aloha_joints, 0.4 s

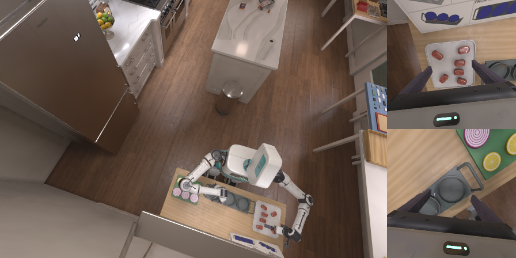R joints 93 35 -107 134 -99 77 -32, 285 -110 153, 0 0 -100, -74 -67 0, 128. L joints 42 67 -32 107 77 -107 31, 410 398 213, 0 0 -100, 3 -100 0, 128. Torso joints 379. Base. Camera 397 -417 1704, -38 -4 -92, -28 96 8
[0.734, 1.174, -0.552, 1.876, 1.352, -1.861, 0.539, 1.00, 1.618, 0.606, -1.870, 2.334, -1.732, 1.344, -0.563, 1.00, 0.379, 0.000, 0.000, 0.000]

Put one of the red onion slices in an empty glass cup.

[0.733, 1.174, -0.553, 1.875, 1.352, -1.860, 0.539, 1.00, 1.715, 0.800, -1.803, 2.344, -1.589, 1.411, -0.728, 0.72, 0.379, 0.000, 0.000, 0.000]
